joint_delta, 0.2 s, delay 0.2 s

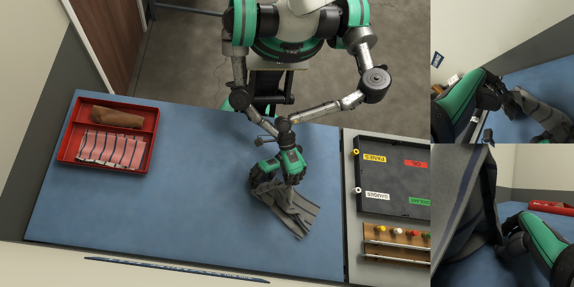R joints 43 -2 -72 53 -31 -105 148, 556 -104 845, 66 -36 -66, 0 -88 48, 28, tips 15 25 124, 21 67 125, 4 69 125, -13 68 122, -28 70 109. L joints 98 6 -108 86 40 -86 107, 577 -38 1032, 33 11 -94, -89 -30 -35, 0, tips 18 -45 122, 22 -57 125, 4 -57 124, -13 -52 122, -28 -55 109. Torso joints 326. Base. Camera 824 -394 2083, -35 8 -93, 5 100 7

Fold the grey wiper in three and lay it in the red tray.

R524499465495556487480489t500506499i500494499m500496500r500493500l500493500 Lt501478489i499514495m500507497r500500500l500499500 B500500500
